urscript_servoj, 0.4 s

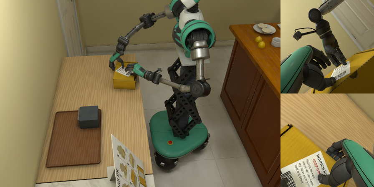R joints 59 23 -73 87 43 -82 64, 487 -25 959, -29 1 -96, 96 -5 -29, 50, tips 14 14 124, 20 79 125, 5 78 125, -12 79 121, -27 82 110. L joints -4 45 -42 116 -104 -18 133, 407 50 986, 67 -47 -58, -47 34 -81, 30, tips 15 -22 125, 21 -67 125, 4 -67 125, -12 -68 122, -27 -70 109. Torso joints 398. Base. Camera 470 1578 2126, -7 -75 -66, -100 8 0
servoj([1.0259, 0.3972, -1.2793, 1.5222, 0.7439, -1.4395, 1.1129]) # right
rq_move(122) # right
set_thumb([0.014, 0.014, 0.124]) # right
set_index([0.020, 0.079, 0.125]) # right
set_middle([0.005, 0.078, 0.125]) # right
set_ring([-0.012, 0.079, 0.121]) # right
set_little([-0.027, 0.082, 0.110]) # right
servoj([-0.0780, 0.7939, -0.7397, 2.0175, -1.8199, -0.3139, 2.3260]) # left
rq_move(175) # left
set_thumb([0.015, -0.022, 0.125]) # left
set_index([0.021, -0.067, 0.125]) # left
set_middle([0.004, -0.067, 0.125]) # left
set_ring([-0.012, -0.068, 0.122]) # left
set_little([-0.027, -0.070, 0.109]) # left
set_torso([0.398])
set_base([0.000, 0.000, 0.0000])

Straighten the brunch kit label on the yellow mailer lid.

servoj([1.0128, 0.4000, -1.2897, 1.5340, 0.7343, -1.4257, 1.1183]) # right
rq_move(163) # right
set_thumb([0.016, 0.030, 0.122]) # right
set_index([0.021, 0.057, 0.121]) # right
set_middle([0.004, 0.070, 0.123]) # right
servoj([-0.0584, 0.7780, -0.7484, 2.0077, -1.8328, -0.3221, 2.3350]) # left
rq_move(214) # left
set_thumb([0.017, -0.040, 0.121]) # left
set_index([0.021, -0.068, 0.126]) # left
set_ring([-0.012, -0.069, 0.122]) # left
